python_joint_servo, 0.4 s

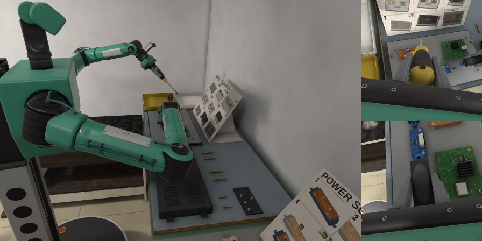R joints 71 24 -83 103 -105 48 -3, 551 111 106, 12 70 -70, 99 -17 0, 33. L joints 86 80 -71 118 -91 58 9, 588 361 300, 62 -35 -70, -51 -86 -1, 33. Torso joints 651. Base. Camera 231 -962 684, 31 84 -45, 94 -34 3
right.servo_j([1.236, 0.418, -1.449, 1.801, -1.835, 0.832, -0.059])
right.gripper.move(0.033)
left.servo_j([1.494, 1.389, -1.239, 2.052, -1.595, 1.019, 0.158])
left.gripper.move(0.033)
torso.move(0.651)
base.move(0.000, 0.000, 0.000)

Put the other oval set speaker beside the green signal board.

right.servo_j([1.196, 0.386, -1.476, 1.766, -1.887, 0.794, -0.053])
right.gripper.move(0.000)
left.servo_j([1.494, 1.390, -1.238, 2.053, -1.594, 1.019, 0.158])
left.gripper.move(0.000)
